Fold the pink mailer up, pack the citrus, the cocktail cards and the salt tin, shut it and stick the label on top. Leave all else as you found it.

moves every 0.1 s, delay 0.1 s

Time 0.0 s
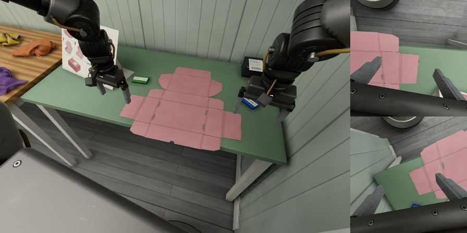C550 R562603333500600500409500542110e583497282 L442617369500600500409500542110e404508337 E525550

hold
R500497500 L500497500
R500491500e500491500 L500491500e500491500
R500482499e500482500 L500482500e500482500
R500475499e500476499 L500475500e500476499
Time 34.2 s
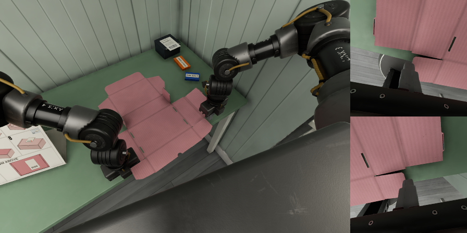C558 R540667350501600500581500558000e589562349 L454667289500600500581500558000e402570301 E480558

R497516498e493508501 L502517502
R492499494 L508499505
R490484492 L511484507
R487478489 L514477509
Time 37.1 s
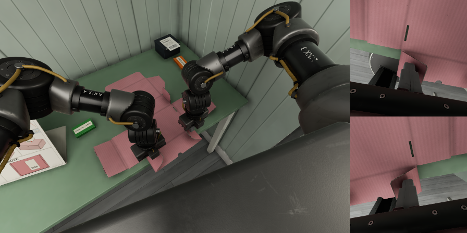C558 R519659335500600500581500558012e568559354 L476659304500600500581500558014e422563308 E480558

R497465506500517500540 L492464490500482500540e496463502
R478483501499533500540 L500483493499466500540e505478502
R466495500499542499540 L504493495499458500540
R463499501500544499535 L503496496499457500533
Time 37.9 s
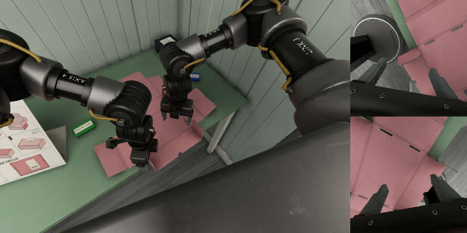C558 R499651338501600499595499470090e554556355 L475648300500600501502499600090e422553309 E480558

R461512507501543500500 L499501497500457500500
R463513506500540500500 L499504497500459500500
R475518504500527501500 L499518498500473500500
R489525502501513501500 L500534499500487500500
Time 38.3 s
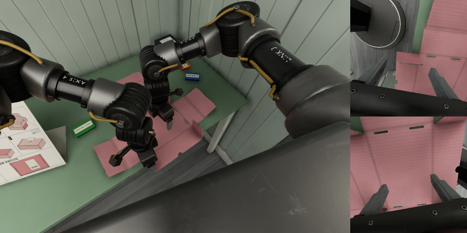C558 R484657341500600499561499421090e538564352 L475651299500600500444500583090e422556309 E480558

R498528501 L501545500e502535497
R500528500 L501545500e502533496
R500518500 L499528500
L499511499
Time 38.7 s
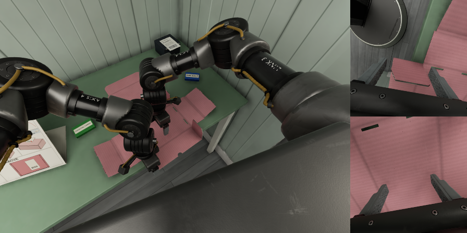C558 R483668341500600500558500419090e536571349 L475667298499600500441500581090e422569307 E480558

R500500500500500500500
hold
hold
hold
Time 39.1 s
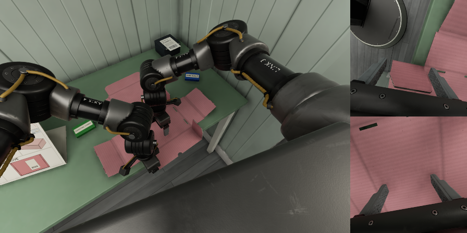C558 R483668341500600500558500419090e536572350 L475668298500600500442500581090e422569307 E480558

R500506501
R500512502500499500500 L500499500
R500513501 L500499502
R500510501 L499499504
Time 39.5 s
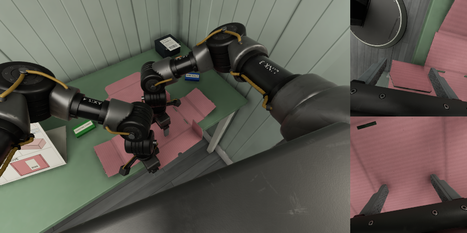C558 R483672342500600500559500419090e535574349 L475667299500600500442499581090e422569307 E480558

R500508500 L499500504
R500507500 L499499504500499500500
L497494507
L494487511
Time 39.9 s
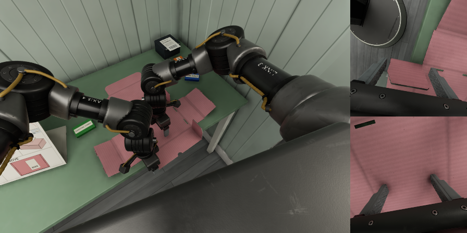C558 R482673342500600500559500419090e535575349 L474666301500600501441499581090e421568308 E480558

L491481514
L488477517
L485478520500500500500
L483480523
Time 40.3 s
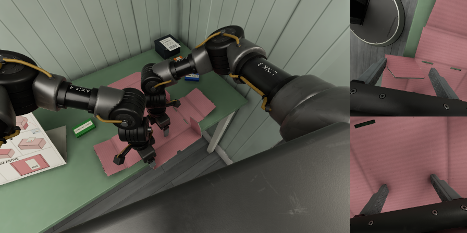C558 R482673342500600500559500419090e535575349 L470658307500600500441500581091e416561308 E480558

L481485526
L480490528
L479497529e488491497
L479503529e492493498
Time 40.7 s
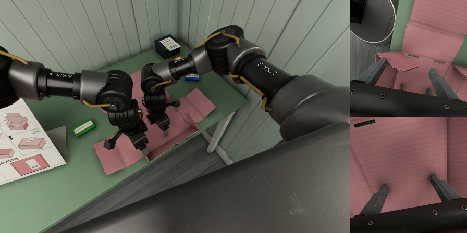C558 R482673343500600500559500419090e535575349 L464653315501600499441501581091e411556307 E480558

L480508526e493500498
R501504499 L483511522e495503498
R501487499 L489509514e498504499
R501466499
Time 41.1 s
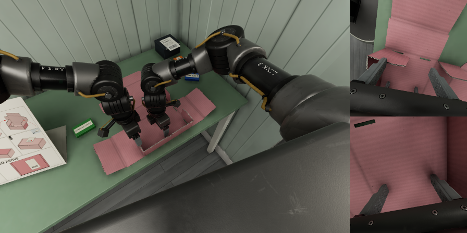C558 R483672342500600500559500419090e536574349 L457655324501600499441502581090e408555305 E480558

R500449500e503463509 L499504500
R502448498e501453508
R509461488e505461506
R516477478
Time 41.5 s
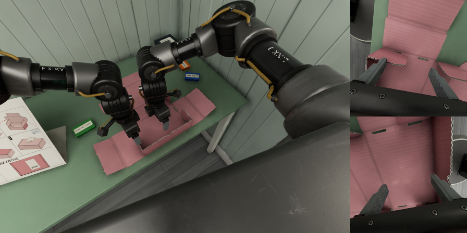C558 R484652340500600501559501419090e537558353 L457654325501600499441501581090e407555306 E480558

R518500476
R515518481499500499500
R509535488498500499500
R502542497498500499500
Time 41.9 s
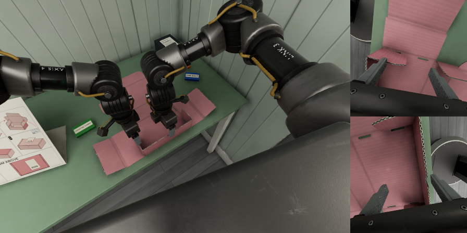C558 R490658332501600499559499419090e540562353 L457654325501600499441501581090e407555306 E480558

R498541503
R496533505499500499500
R497523504
R499513502
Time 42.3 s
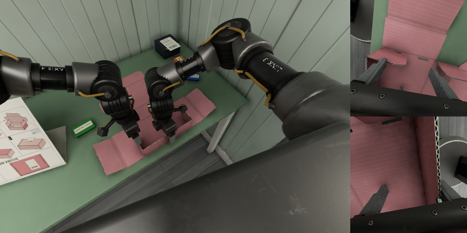C558 R489672333502600497559497419090e538573350 L457655325501600499441501581090e407555305 E480558

R500508500
R500509500
R500510500
hold
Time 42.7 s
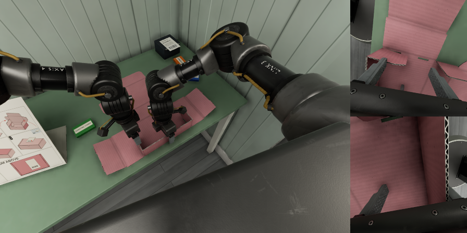C558 R488673334500600500559500419089e538574351 L457654325501600500441501581090e407555306 E480558

hold
hold
L498502502
L496490505
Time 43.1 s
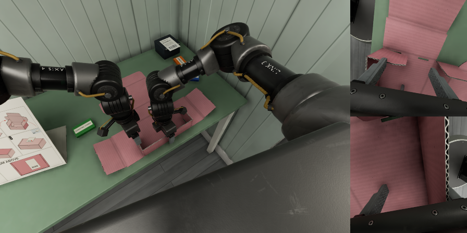C558 R488673334500600500559500419089e538574351 L457654325501600499441501581090e407555306 E480558

L491478512
L480480528
L468492543
L463500550e499494500
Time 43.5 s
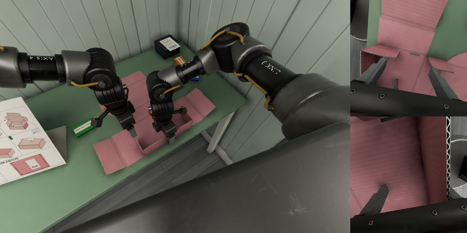C558 R488673334500600501559501419090e538574351 L449648335500600500441500581090e404550306 E480558

L465505547
L477520532
L490537514
L497547504
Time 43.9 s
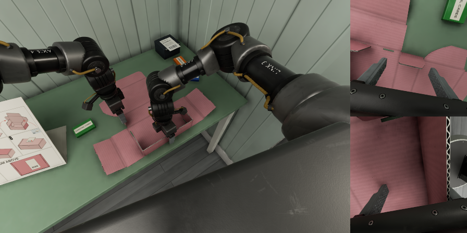C558 R488673334500600501559501419090e538574351 L440652348500600500441500581090e406551306 E480558

L499546502
L499531501
L500513501
hold
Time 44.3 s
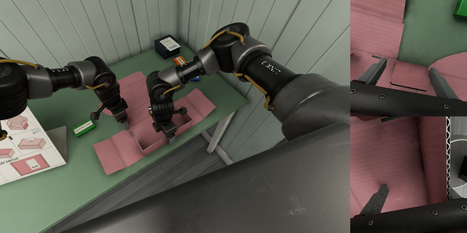C558 R488673334500600501559501419090e538574351 L439667348500600500441500581090e410564306 E480558

hold
hold
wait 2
L499502503
hold
